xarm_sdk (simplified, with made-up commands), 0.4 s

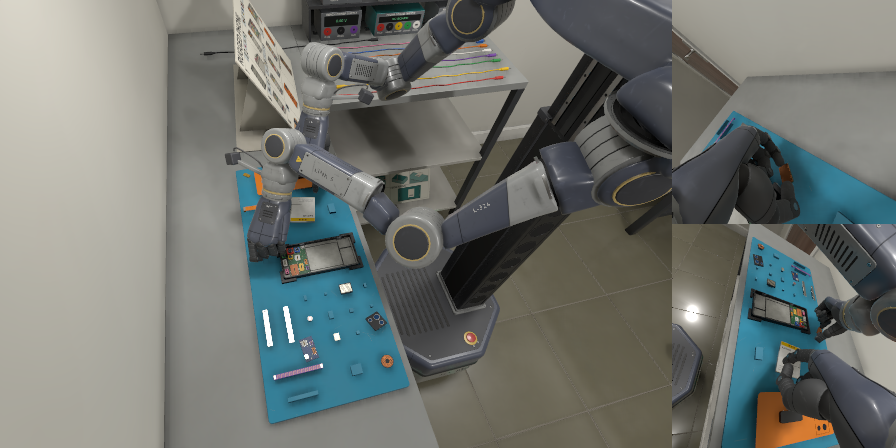R 414 -156 875, -9 -17 -98, 48 85 -19, 0, tips 33 78 94, 29 110 121, 5 40 64, -10 37 59, -22 38 55. L 567 17 823, 0 0 -100, -49 -87 0, 11, tips 18 -27 107, 17 -64 108, 6 -44 69, -10 -41 61, -21 -40 55. Base. Camera 553 447 1518, -18 -55 -82, -97 24 5
right.set_servo_cartesian([413.9, -156.5, 875.4, -168.9, 0.1, 150.6])
right.set_gripper_position(0)
right.move_thumb(32.9, 77.8, 94.4)
right.move_index(29.0, 110.2, 121.1)
right.move_middle(5.3, 40.4, 63.9)
right.move_ring(-9.6, 37.4, 58.9)
right.move_little(-21.9, 37.6, 54.6)
left.set_servo_cartesian([567.2, 17.4, 823.5, -179.9, 0.2, -29.6])
left.set_gripper_position(102)
left.move_thumb(17.5, -27.5, 106.9)
left.move_index(17.5, -64.1, 108.4)
left.move_middle(6.4, -43.8, 68.7)
left.move_ring(-10.3, -41.0, 60.6)
left.move_little(-21.5, -40.0, 55.5)
base.move(0.0, 0.0, 0.0)

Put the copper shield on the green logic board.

right.set_servo_cartesian([414.0, -156.4, 875.3, -168.8, 0.1, 150.6])
right.move_thumb(33.0, 77.7, 94.8)
right.move_index(28.3, 109.9, 121.3)
right.move_middle(5.0, 39.5, 63.8)
right.move_ring(-9.6, 37.5, 58.7)
right.move_little(-22.2, 37.4, 55.3)
left.set_servo_cartesian([569.4, 14.6, 822.5, -179.9, 0.1, -46.0])
left.set_gripper_position(78)
left.move_thumb(17.3, -28.9, 105.8)
left.move_index(17.8, -61.1, 107.1)
left.move_middle(6.3, -43.8, 69.2)
left.move_ring(-9.9, -40.8, 60.9)
left.move_little(-21.1, -39.4, 55.9)
